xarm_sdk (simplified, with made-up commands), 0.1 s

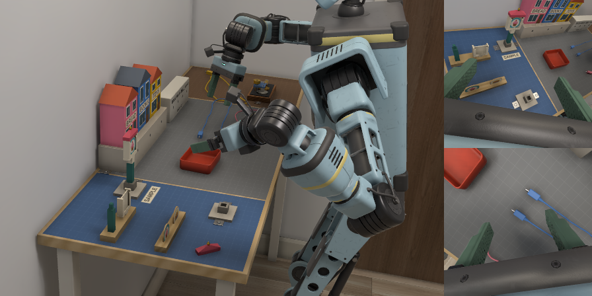R 394 -91 142, 19 24 -95, 78 -62 0, 74. L 278 495 273, 68 -54 -50, -56 -82 12, 110. Base. Camera 41 1706 836, 16 -89 -43, -98 -21 7
right.set_servo_cartesian([394.3, -91.5, 142.2, 179.9, -17.9, 51.4])
right.set_gripper_position(574)
left.set_servo_cartesian([278.2, 495.1, 273.1, 166.7, -59.3, -22.8])
left.set_gripper_position(850)
base.move(0.0, 0.0, 0.0)

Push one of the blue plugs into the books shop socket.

right.set_servo_cartesian([410.3, -94.9, 135.1, 180.1, -19.4, 59.4])
right.set_gripper_position(265)
left.set_servo_cartesian([278.0, 494.9, 273.2, 166.8, -59.3, -22.8])
